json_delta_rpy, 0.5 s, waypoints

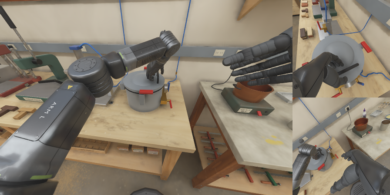R 324 -143 427, 35 73 -59, 68 -63 -37, 96, tips 15 -12 123, 21 106 124, 4 106 125, -13 107 122, -28 104 102. L 659 20 237, 52 -32 -79, -4 -93 36, 41, tips 15 -22 125, 21 -72 126, 4 -82 127, -14 -82 122, -27 -76 109. Camera 102 10 505, 76 11 -64, 14 -99 -1

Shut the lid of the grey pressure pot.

{"right": {"position": {"x": -1.4, "y": -4.1, "z": 0.0}, "rotation": {"roll": 0.1, "pitch": 0.0, "yaw": -0.2}}, "left": {"position": {"x": -21.4, "y": 10.2, "z": 94.6}, "rotation": {"roll": 0.0, "pitch": -0.1, "yaw": -0.3}, "grip": 0.62, "thumb": {"thumb_x": 0.0, "thumb_y": 11.9, "thumb_z": 0.0}, "index": {"index_x": 0.0, "index_y": -11.4, "index_z": 0.0}, "middle": {"middle_x": -0.1, "middle_y": -2.7, "middle_z": -1.4}, "ring": {"ring_x": 1.9, "ring_y": -4.1, "ring_z": -0.3}, "little": {"little_x": -0.8, "little_y": -10.2, "little_z": -0.2}}}
